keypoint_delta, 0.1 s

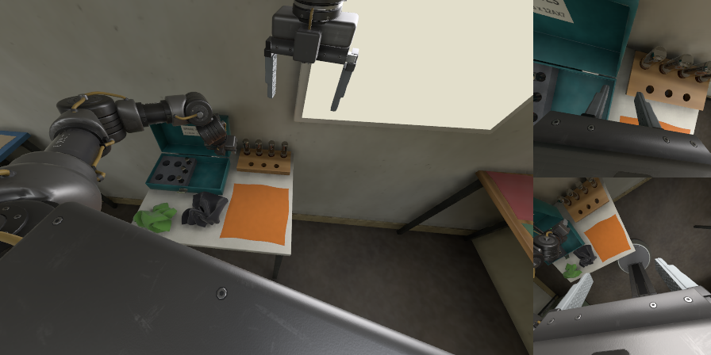R 66 207 330, 0 100 0, 94 0 -34, 110. L -164 604 560, 4 91 42, 100 0 -10, 46. Base. Head 20 55. Camera 741, 0 82 57, 100 0 0

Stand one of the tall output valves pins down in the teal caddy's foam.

R500500500501500500501501500 L539511516500501500500500500 B500500500 E501500
